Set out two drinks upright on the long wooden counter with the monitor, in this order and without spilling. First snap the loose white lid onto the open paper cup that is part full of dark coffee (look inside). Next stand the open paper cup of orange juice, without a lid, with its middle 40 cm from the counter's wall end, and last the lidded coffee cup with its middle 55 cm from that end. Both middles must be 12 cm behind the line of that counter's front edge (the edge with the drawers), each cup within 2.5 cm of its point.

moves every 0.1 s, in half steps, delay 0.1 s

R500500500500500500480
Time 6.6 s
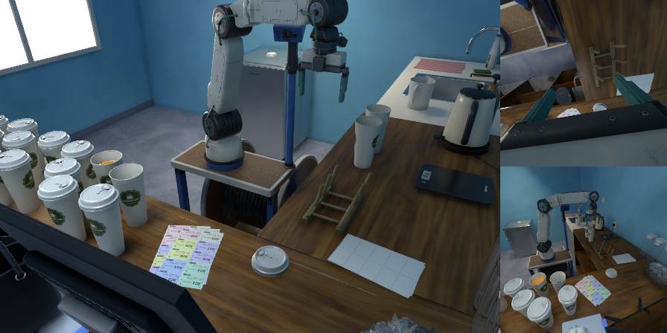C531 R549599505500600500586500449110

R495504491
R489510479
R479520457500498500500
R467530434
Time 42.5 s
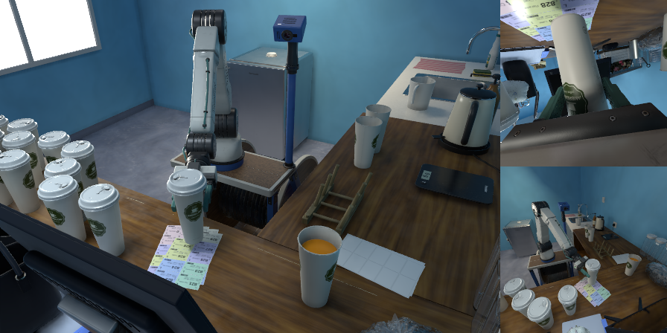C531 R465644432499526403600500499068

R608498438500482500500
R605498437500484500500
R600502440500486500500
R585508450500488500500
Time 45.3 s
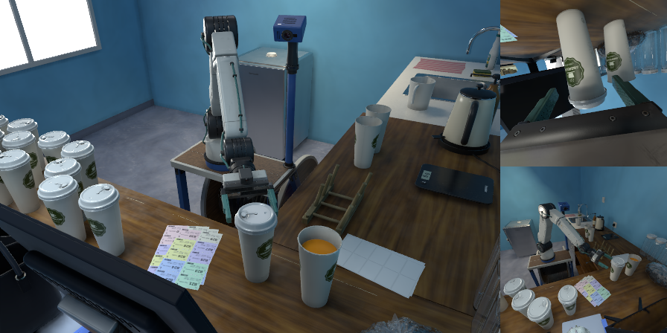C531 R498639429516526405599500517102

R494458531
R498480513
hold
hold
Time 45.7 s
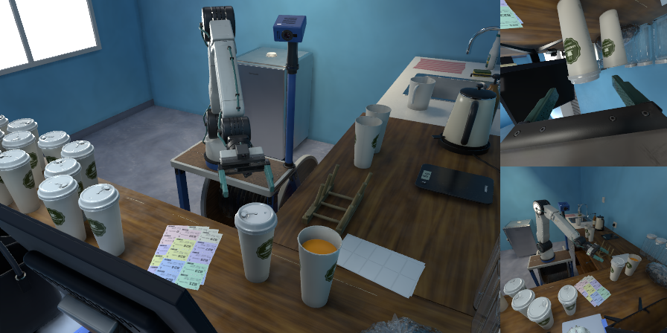C531 R497631435516526405599500517102

R500500500
hold
hold
hold
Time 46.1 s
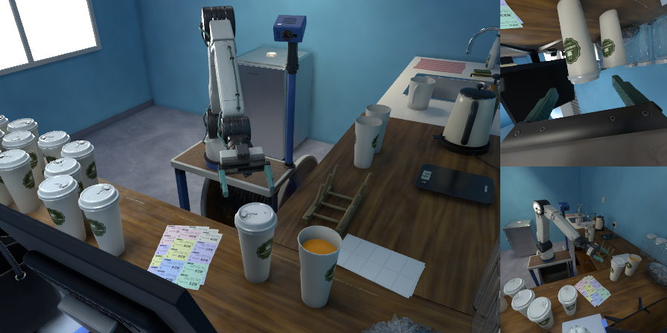C531 R497631435516526405599500517102

hold
hold
hold
hold
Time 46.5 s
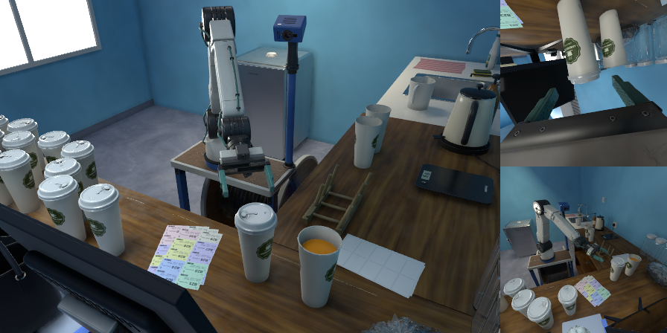C531 R497631435516526405599500517102

hold
hold
hold
hold
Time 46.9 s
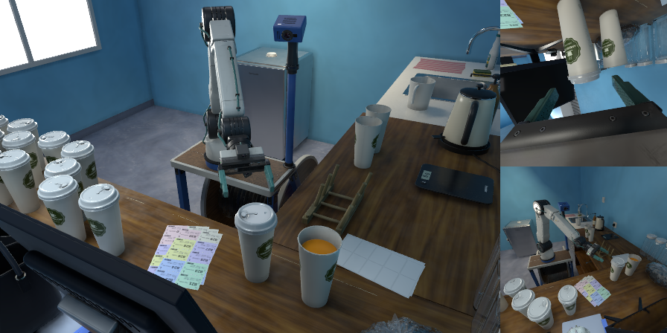C531 R497631435516526405599500517102

hold
hold
hold
hold
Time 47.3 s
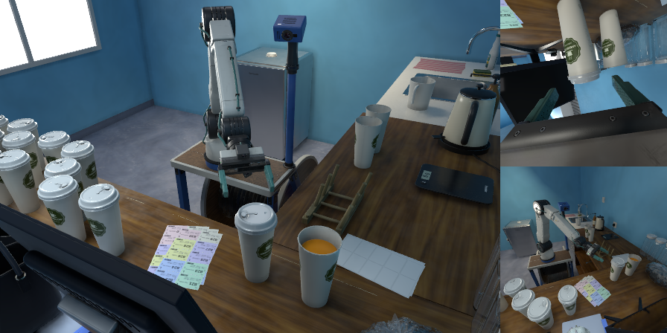C531 R497631435516526405599500517102

done
